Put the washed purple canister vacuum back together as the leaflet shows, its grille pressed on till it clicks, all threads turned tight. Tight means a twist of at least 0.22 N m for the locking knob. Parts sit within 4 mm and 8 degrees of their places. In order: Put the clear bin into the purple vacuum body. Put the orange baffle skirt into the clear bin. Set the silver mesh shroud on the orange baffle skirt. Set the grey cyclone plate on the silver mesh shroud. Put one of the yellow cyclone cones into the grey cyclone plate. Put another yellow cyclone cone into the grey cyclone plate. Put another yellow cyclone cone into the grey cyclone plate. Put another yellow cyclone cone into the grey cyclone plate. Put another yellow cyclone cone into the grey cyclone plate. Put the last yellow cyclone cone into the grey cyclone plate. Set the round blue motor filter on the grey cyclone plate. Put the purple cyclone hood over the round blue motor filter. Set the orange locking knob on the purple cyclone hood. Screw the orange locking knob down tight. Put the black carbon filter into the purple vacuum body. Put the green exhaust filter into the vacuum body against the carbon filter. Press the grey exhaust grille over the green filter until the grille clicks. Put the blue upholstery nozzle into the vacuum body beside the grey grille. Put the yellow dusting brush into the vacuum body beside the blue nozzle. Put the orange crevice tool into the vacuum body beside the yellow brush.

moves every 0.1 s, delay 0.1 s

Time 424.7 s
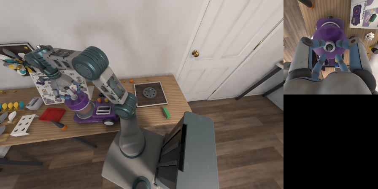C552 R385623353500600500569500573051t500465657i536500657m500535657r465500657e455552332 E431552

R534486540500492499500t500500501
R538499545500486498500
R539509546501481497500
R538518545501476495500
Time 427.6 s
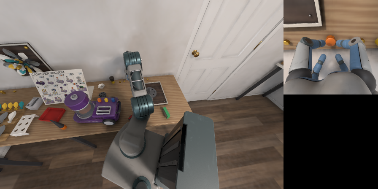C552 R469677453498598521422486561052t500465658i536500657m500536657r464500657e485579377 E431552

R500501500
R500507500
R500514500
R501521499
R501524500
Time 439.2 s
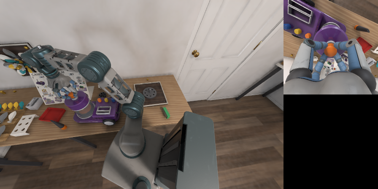C552 R383624350500600500413500549032t500474656i526500656m500525657r474500656e453558333 E431552

R500499500500558500500
R500499499500558500500
R500499499500558500500
R500499499500557500500
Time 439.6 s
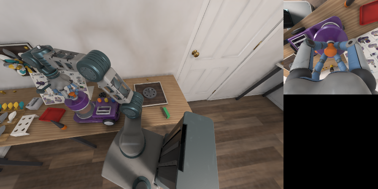C552 R383624350500600500479500598032t500474656i526500656m500525657r474500656e453557333 E431552

R500499499500557500500
R500499499500558500500e500502500
R500499499500558500500
R500499500500558501500
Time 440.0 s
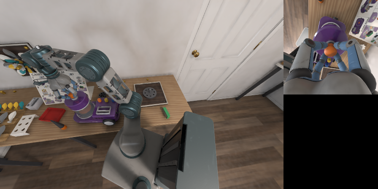C552 R383624350500600501559500581032t500474656i526500656m500525657r474500656e453557332 E431552

R499500500500557500500
R499499500500552500500
R499499500500544500500
R499499500500530501500
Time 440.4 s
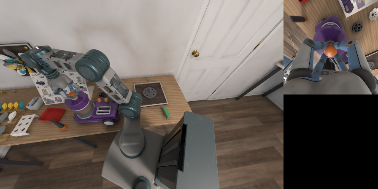C552 R383624350501600501599499516032t500474656i526500656m500525657r474500656e453556332 E431552

R499499500500514501500
hold
hold
Rt500513494i480500490m500478489r521500489
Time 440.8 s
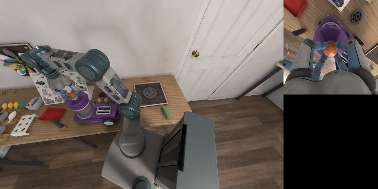C552 R383624350500600501600500496033t500473656i526500656m500526657r474500657e453556332 E431552

Rt500504498i493500497m500492497r507500497
Rt500499500i501500500m500501500r499500500
Rt500497500i503500500m500503500r497500500
Rt500495500i505500500m500504500r495500500
R500500500t500494500i506500500m500507499r494500500
Rt500496501m500507500
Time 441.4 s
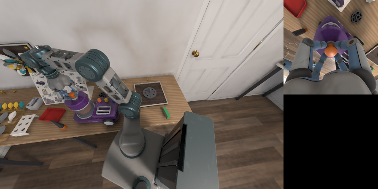C552 R383623350500600501600500496044t500468656i531500657m500531657r469500657e453556332 E431552

Rt500498501i503500501m500505500
R500500500500498500500m500501501
R500500500500486500500
R500500500500471500500m500499500
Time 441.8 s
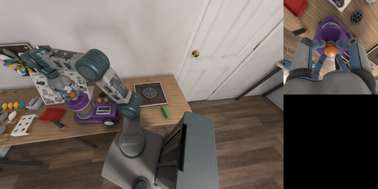C552 R383624350500600501600500504050t500466657i534500658m500535658r466500657e453556332 E431552

R500500500500457500500
R500500500500447500500
R500500500500442500500e500504502
R500500500500441500500
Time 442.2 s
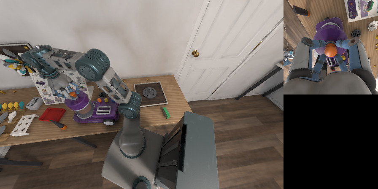C552 R383623350499600500572500569049t500466657i534500658m500534657r466500657e453556333 E431552

R501500500500442500500
R500500500500442500500
R500500500500442500500
R500500500500442500500
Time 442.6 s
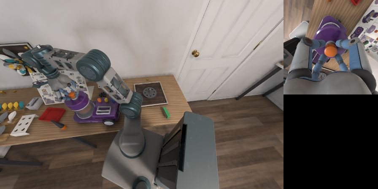C552 R383623350499600500496500600049t500466657i534500658m500534657r466500657e454556333 E431552

R500500500500441500500
R500500500500441500500e499506503
R500500500500442500500
R500500500500442500500
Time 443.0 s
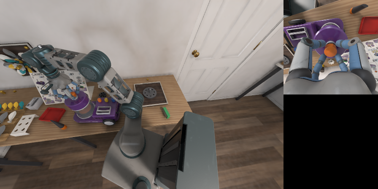C552 R383624350499600499422500563049t500466657i534500658m500534657r466500657e453558334 E431552

R500500500500442500500
R500500500500442500500
R500499500500441500500
R499500500501441500500
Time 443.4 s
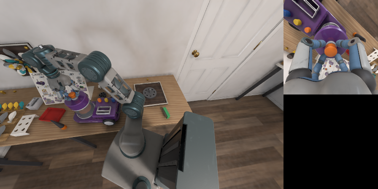C552 R383623350500600499402500482049t500466657i534500658m500534657r466500657e453559334 E431552

R499500500501442500500
R500500500500442500500
R501500500500442500500
R500500500500441500500
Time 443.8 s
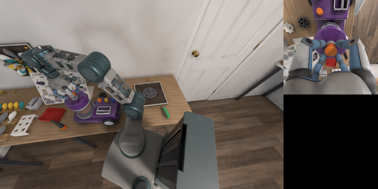C552 R383624350500600500448500415049t500466657i534500658m500534657r466500657e453559334 E431552

R500499499500441500500e501502499
R500500500500443500500
R500500500500451500500
R500500499500462500500
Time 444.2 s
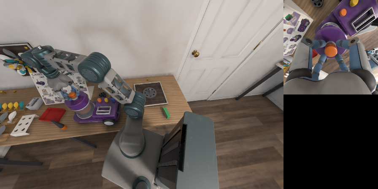C552 R383624350501600500526500403049t500466657i534500658m500534657r466500657e453560334 E431552

R500500499500478500500
hold
hold
hold
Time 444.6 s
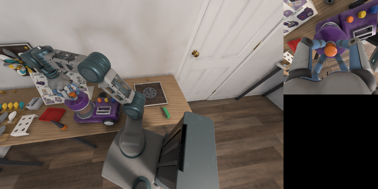C552 R383624350501600500544500410049t500466657i534500658m500534657r466500657e453559333 E431552

Rt500505500i495500500m500495500r504500501
R500500501501503501500
R500500501501514501500t500505500i495500500m500495500r504500500
R500500500500528501500t500505500i495500500m500495500r505500500
R500500499500543500500t500505500i495500500m500495500r506500500e499504500
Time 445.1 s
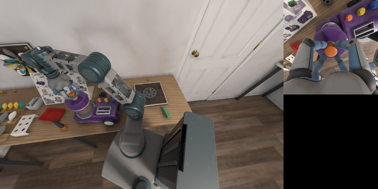C552 R383624350499600501525501403038t500472657i529500658m500529657r470500658e453559333 E431552

R500500500500554500500t500501500i495500500m500495500
R500500499500558500500t500501500i499500500m500499500r501500500
R500500500500558500500t500508497i488500495m500488495r511500495
R500500500500558500500t500516493i477500489m500478489r522500489
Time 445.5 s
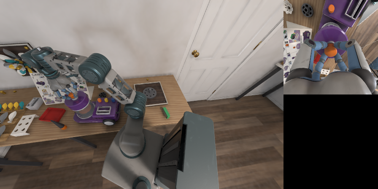C552 R383624350500600501447501415034t500473658i527500658m500527658r473500658e453560333 E431552

R500500500500559500500t500521489i470500483m500470483r530500483e498507501
R500499500500559500500
R500499500500559500500t500519490
R500499500500558500500r528500485e499505501
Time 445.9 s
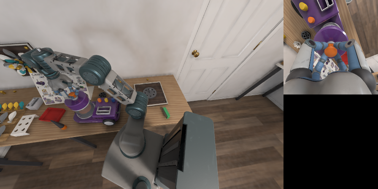C552 R383624350501600500401501485031t500475657i525500657m500525657r475500657e453563333 E431552

R500499500500558500500
R500499500500559500500
R500499500500559500500
R500499500500559500500
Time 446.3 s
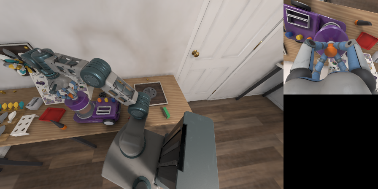C552 R383624350501600500423501564031t500475657i525500657m500525657r475500657e452567332 E431552

R500499500500558500500
R500499500500558500500
R500499500500558500500
R500499500500558500500
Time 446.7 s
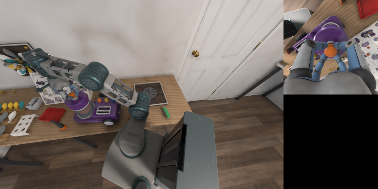C552 R383624350500600499498501600031t500475657i525500657m500525657r475500657e449569330 E431552

R500499500500558500500
R500499500500558500500
R500499500500558499500
R500499500500558499500
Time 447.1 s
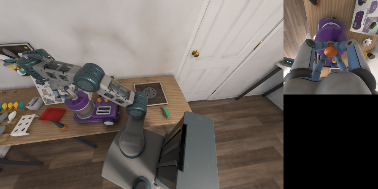C552 R383624350499600499574501567031t500475657i525500657m500525657r475500657e444569329 E431552

R500499500500557500500e491499499
R500499500501549500500e498500499
R500499500500538500500
R500498500500521500500
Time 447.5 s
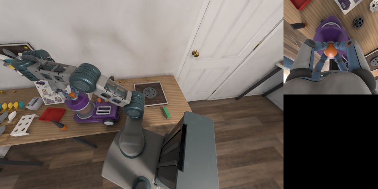C552 R383625350499600500600501502031t500475657i525500657m500525657r475500657e441569328 E431552

R500498500500507500500
hold
R500498500500500500500
hold
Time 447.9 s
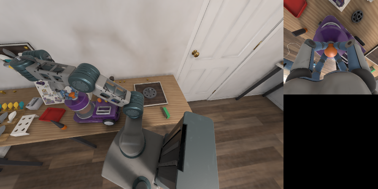C552 R383625350500600500600500496031t500475657i525500657m500525657r475500657e441569328 E431552

hold
Rt500514494i478499489m500478489r522499489
Rt500505498i492500497m500492497r508500497
Rt500499500i501500500m500501500r499500500
Rt500497500i503500500m500503500r497500500
Rt500495500i505500500m500505500r495500500
Rt500492500i508500500m500507500r493500500
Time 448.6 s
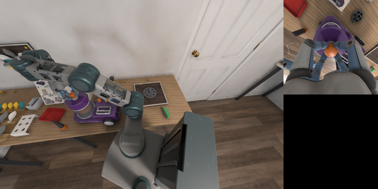C552 R383624350499600500600501496037t500472657i528500658m500528658r472500657e441568328 E431552

Rr494500500
Rt500496500i504500500
R500501500500497500500t500499500
R500501500500486500500
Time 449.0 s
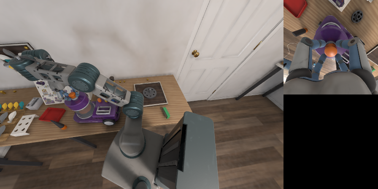C552 R383624350499600500600501496050t500465657i535500658m500534658r466500657e441568328 E431552

R500500500500472500500
R500499500500457500500
R501499500500447500500
R500500500500442500500
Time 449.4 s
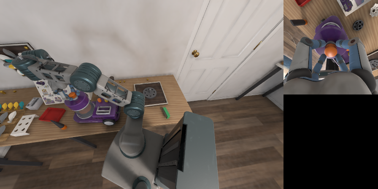C552 R383624350500600500590500543051t500465657i535500658m500535658r465500657e444568329 E431552

R500500500500442500500
R500500500499442501500
R500499500499442501500
R500499501499442500500
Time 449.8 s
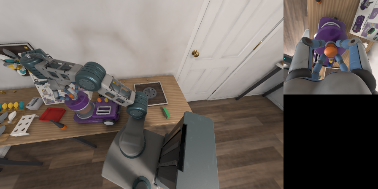C552 R383624350500600499527500596051t500465657i535500658m500535658r465500657e449568330 E431552

R500499500500442500500
R500500500500443500500
R500499500499443501500
R499499500499442500500e503511509
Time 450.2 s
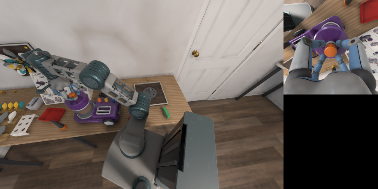C552 R383624350501600500446500584051t500465657i535500658m500535658r465500657e451568332 E431552

R500499501500442500500
R500498501500442500500
R500500500500442500500
R499501499500442500500
